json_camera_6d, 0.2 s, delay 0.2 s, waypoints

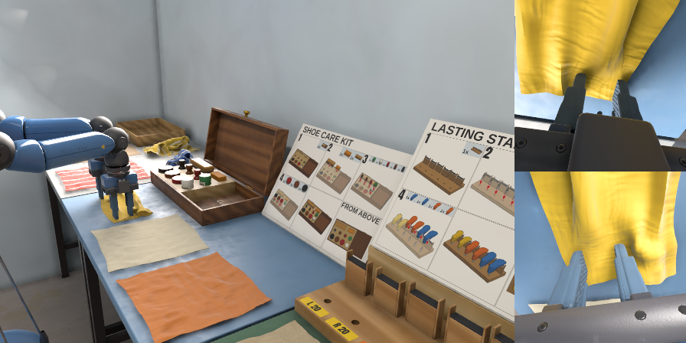R -403 124 1340, 0 95 31, 84 -17 52, 33. L -499 74 1493, 0 95 31, -84 17 -52, 33. Base. Camera 548, 0 -95 -31
{"right": {"position": [-0.403, 0.124, 1.340], "rotation": [-0.547, -0.260, 0.796, 0.837, -0.174, 0.518], "gripper": 0.033}, "left": {"position": [-0.499, 0.074, 1.493], "rotation": [0.542, 0.262, -0.798, -0.840, 0.169, -0.515], "gripper": 0.033}, "base": [0.000, 0.000, 0.000]}

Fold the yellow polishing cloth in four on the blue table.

{"right": {"position": [-0.404, 0.121, 1.337], "rotation": [-0.545, -0.253, 0.799, 0.838, -0.178, 0.516], "gripper": 0.034}, "left": {"position": [-0.501, 0.071, 1.491], "rotation": [0.544, 0.259, -0.799, -0.839, 0.170, -0.516], "gripper": 0.034}, "base": [0.000, 0.000, 0.000]}
